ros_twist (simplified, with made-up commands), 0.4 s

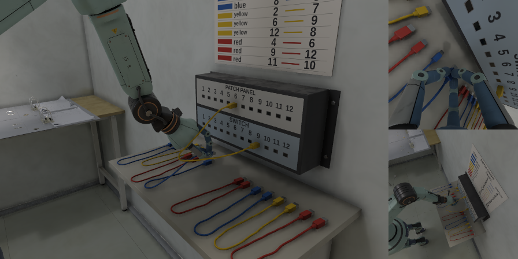R 614 79 68, 74 -7 -67, 26 -89 37, 6, tips 0 -15 145, 4 2 145, -12 8 146. Base. Camera 126 -531 414, 55 76 -34, 80 -59 -3

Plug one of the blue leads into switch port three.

twist: {linear: {x: -0.012, y: 0.052, z: 0.062}, angular: {x: 0.00, y: -0.17, z: 0.02}}
gripper: {position: 0.000}
thumb: {thumb_x: 0.000, thumb_y: 0.000, thumb_z: 0.000}
index: {index_x: 0.000, index_y: 0.000, index_z: 0.000}
middle: {middle_x: 0.000, middle_y: 0.000, middle_z: 0.000}
cmd_vel: {linear: {x: 0.000, y: 0.000}, angular: {z: 0.000}}
